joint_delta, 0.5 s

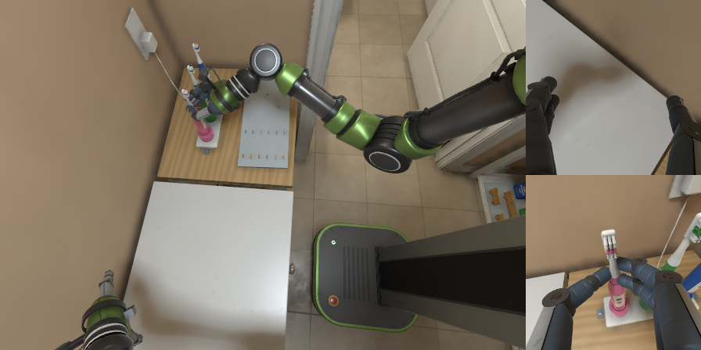R joints 27 10 100 60 -75 49, 674 -368 191, 87 -10 -48, -12 -99 0, 4, tips 0 -10 144, 12 10 146, -12 11 145. L joints -2 28 85 36 -68 117, 740 136 169, 40 -4 -92, 48 -85 24, 126, tips 0 75 145, 12 -74 147, -12 -74 147. Torso joints 694. Base. Camera 406 29 761, 9 -34 -93, -99 -10 -7

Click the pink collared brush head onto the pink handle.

R499500494495500499496t500517491i500485493m500486494 L499504495499500501500 T498 B500500500
